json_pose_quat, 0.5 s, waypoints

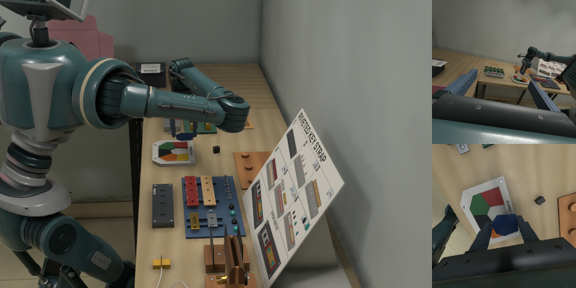R 405 -164 75, 4 1 -100, 59 -81 2, 54. L 308 377 263, 55 -83 -7, -83 -56 3, 110. Base. Camera -1020 -1356 882, 73 55 -41, 60 -80 1
{"right": {"position": [0.405, -0.164, 0.075], "rotation": [0.004, 0.950, 0.312, 0.021], "gripper": 0.054}, "left": {"position": [0.308, 0.377, 0.263], "rotation": [0.332, 0.651, -0.334, 0.596], "gripper": 0.110}, "base": [0.000, 0.000, 0.000]}

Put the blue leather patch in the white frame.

{"right": {"position": [0.402, -0.145, 0.046], "rotation": [-0.001, 0.935, 0.354, -0.002], "gripper": 0.051}, "left": {"position": [0.307, 0.377, 0.263]}}
